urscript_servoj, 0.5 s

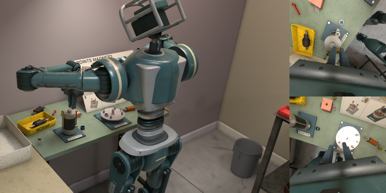R joints 89 30 -105 127 -117 72 71, 358 -46 1008, 25 15 -96, 51 -86 0, 30. L joints 82 53 -97 122 -101 82 -4, 370 192 1001, 0 0 -100, -96 -28 0, 12. Torso joints 509. Base. Camera -1000 973 1891, 65 -61 -46, -64 -76 11
servoj([1.5509, 0.5299, -1.8393, 2.2196, -2.0465, 1.2574, 1.2469]) # right
rq_move(186) # right
servoj([1.4392, 0.9219, -1.6859, 2.1273, -1.7554, 1.4271, -0.0678]) # left
rq_move(226) # left
set_torso([0.509])
set_base([0.000, 0.000, 0.0000])

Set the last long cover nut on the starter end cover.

servoj([1.4310, 0.8397, -1.6405, 2.0782, -1.7360, 1.4651, 0.3369]) # left
rq_move(254) # left
